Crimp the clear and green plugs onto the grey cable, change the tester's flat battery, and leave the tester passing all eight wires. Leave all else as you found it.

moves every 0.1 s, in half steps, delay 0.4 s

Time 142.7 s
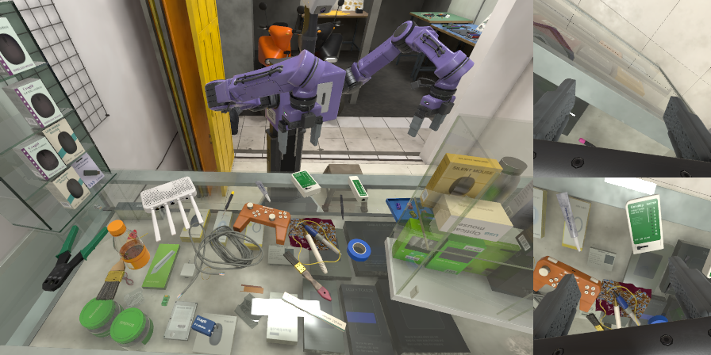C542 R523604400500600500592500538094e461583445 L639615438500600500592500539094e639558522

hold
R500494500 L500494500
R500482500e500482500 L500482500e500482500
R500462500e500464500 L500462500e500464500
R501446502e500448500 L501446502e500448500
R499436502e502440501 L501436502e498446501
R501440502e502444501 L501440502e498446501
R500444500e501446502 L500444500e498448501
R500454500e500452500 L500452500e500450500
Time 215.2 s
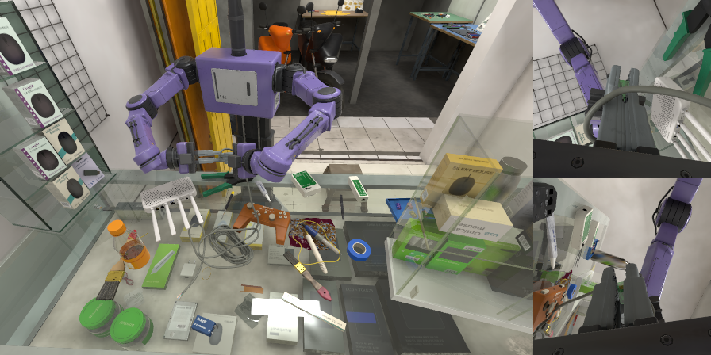C542 R464617407598507516498414550011e375609474 L465614401429536561501587450004e549588437

L500504506
hold
hold
R499496496500502500523
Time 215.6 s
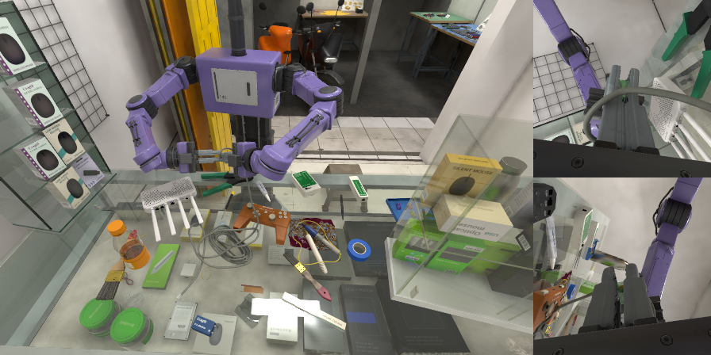C542 R464617407598507516498414550011e375609474 L465614401429537560502587450004e550587438

hold
hold
R500500500
hold
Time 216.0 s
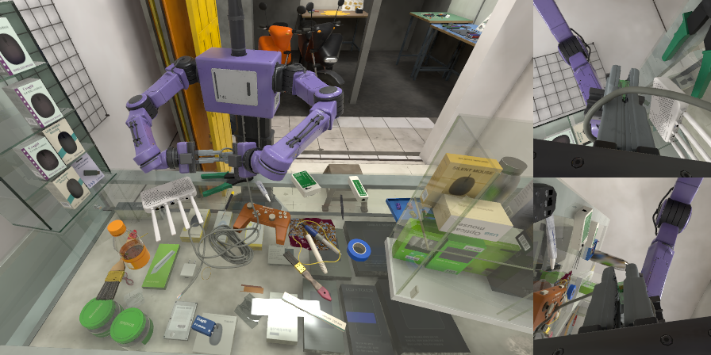C542 R464617406598507516498414550032e375609474 L465614401429537561502587450004e550587438

hold
R479504506
R457508509
R445510510492496502500
R447508510485492506500
R454506506476488510500
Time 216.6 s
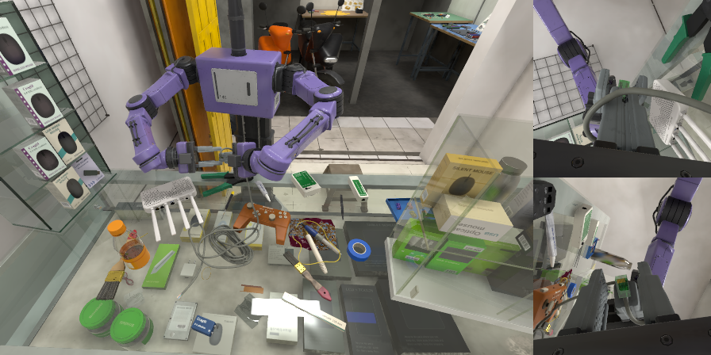C542 R464617406598507516498414550034e375609474 L465614402430537561502587450004e550587438

R457508503471484514500 L499500498498500501500
R461508500467482515500 L499496496487500497500
R462506498467482515500 L495494495472500495500
R461506500467484515500 L492490494463500493500
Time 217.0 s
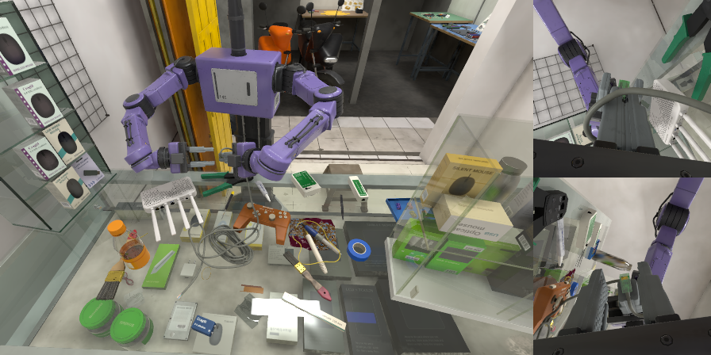C542 R455618408598509517498416554034e371609477 L465614402430537561502587450004e550587438

R461506500465482515500 L490490494459502494500
R463510500465482515500 L492490492459502494500e512478507
R467510498463480518500 L491490490459500494500
R473514499465482517500e505488495 L493490489461500494500
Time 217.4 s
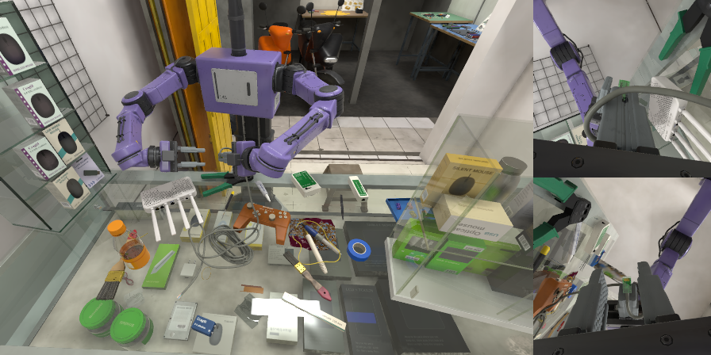C542 R448620408595521524499427569034e372605475 L464614401430542558503583444004e550585438

R482514501465482517500 L493490489461500492500
R490516503467484515500 L494488491459500492500
R499516502469484514500 L491488490459500492500
R509518504471486514500 L493488489459500492500
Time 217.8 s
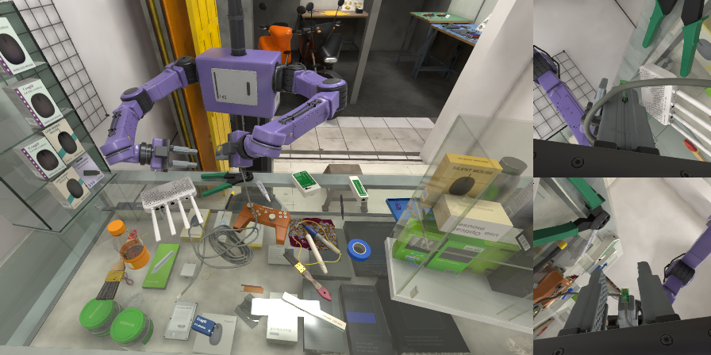C542 R441621408589536528497444583034e373601474 L463612400433558546505566425004e552581439

R519520503473486513500 L493486489457500493500
R530524504472486512500 L495486489457498493500
R539528506470486512500 L495486489457498493500
R548530508470486512500 L497486488459498492500
